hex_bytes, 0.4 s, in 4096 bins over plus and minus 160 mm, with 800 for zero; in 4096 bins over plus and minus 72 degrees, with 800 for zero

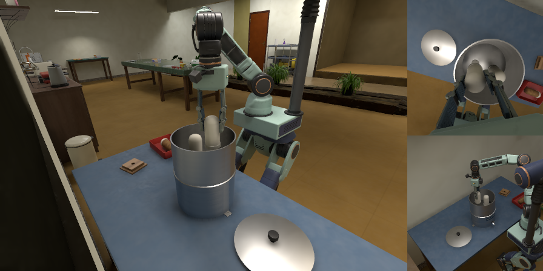R 17 255 608, 0 100 1, -96 0 27, 49. Base. Camera 593, -2 43 90, 100 4 0

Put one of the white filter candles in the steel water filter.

8057FB8F97FB7FB761B7B800800800
